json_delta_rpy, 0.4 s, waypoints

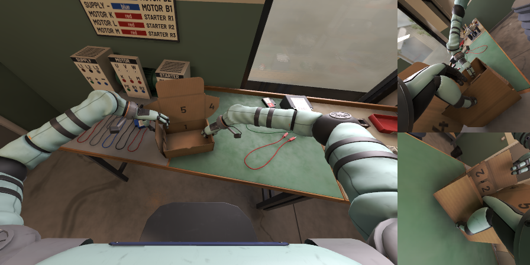R 490 -52 868, 24 5 -97, -19 98 0, 3, tips 12 32 103, 17 48 104, 3 48 103. L 440 160 1000, 5 -24 -97, -19 95 -25, 41, tips 13 -12 104, 18 -66 105, 3 -66 105. Base. Head 0 50. Camera 98 0 1432, 59 0 -80, 0 -100 0

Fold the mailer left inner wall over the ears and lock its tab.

{"right": {"position": {"x": 0.7, "y": 0.7, "z": -6.3}, "rotation": {"roll": 0.1, "pitch": -0.1, "yaw": 0.1}, "grip": 0.00, "thumb": {"thumb_x": 5.1, "thumb_y": 30.1, "thumb_z": -17.8}, "index": {"index_x": -0.7, "index_y": -17.9, "index_z": -8.8}, "middle": {"middle_x": 0.9, "middle_y": -8.7, "middle_z": -4.1}}, "left": {"position": {"x": 11.3, "y": -50.9, "z": -6.6}, "rotation": {"roll": 4.4, "pitch": 1.2, "yaw": -0.1}, "grip": 0.49, "thumb": {"thumb_x": -1.0, "thumb_y": -2.0, "thumb_z": 0.0}, "index": {"index_x": 0.0, "index_y": -0.2, "index_z": 0.0}, "middle": {"middle_x": 0.0, "middle_y": -0.2, "middle_z": 0.0}}}
